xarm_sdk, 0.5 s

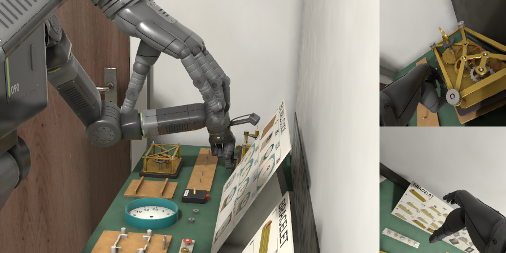R 430 -371 434, 0 0 -100, 100 0 0, 96, tips 15 -12 123, 21 106 124, 4 106 125, -13 107 122, -28 104 102. L 461 542 18, 12 0 -99, -1 -100 0, 3, tips 18 -34 106, 18 -59 108, 7 -44 67, -10 -40 60, -21 -40 54. Base. Camera 540 -1077 621, -12 95 -28, 99 13 2
right.set_servo_cartesian([430.1, -371.4, 433.6, -179.8, -0.1, 89.9])
right.set_gripper_position(850)
right.move_thumb(14.9, -12.1, 123.1)
right.move_index(21.1, 105.6, 124.2)
right.move_middle(3.9, 106.3, 125.3)
right.move_ring(-12.5, 106.7, 121.6)
right.move_little(-28.1, 104.4, 102.2)
left.set_servo_cartesian([461.2, 542.3, 18.0, -179.9, -7.0, -0.4])
left.set_gripper_position(26)
left.move_thumb(17.7, -33.5, 105.7)
left.move_index(18.4, -59.2, 107.6)
left.move_middle(6.5, -43.8, 67.3)
left.move_ring(-9.7, -39.9, 59.6)
left.move_little(-21.3, -39.7, 54.3)
base.move(0.0, 0.0, 0.0)

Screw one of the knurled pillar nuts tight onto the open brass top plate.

right.set_servo_cartesian([430.1, -371.3, 433.6, -179.9, -0.2, 89.9])
right.move_thumb(14.9, -12.0, 123.1)
left.set_servo_cartesian([411.7, 556.2, 74.7, -179.9, -7.0, -0.8])
left.set_gripper_position(0)
left.move_thumb(17.7, -35.6, 104.5)
left.move_index(19.2, -55.3, 105.6)
left.move_middle(6.6, -44.3, 64.5)
left.move_ring(-9.8, -40.9, 58.1)
left.move_little(-21.2, -40.8, 52.7)
base.move(-0.2, 0.0, 0.0)
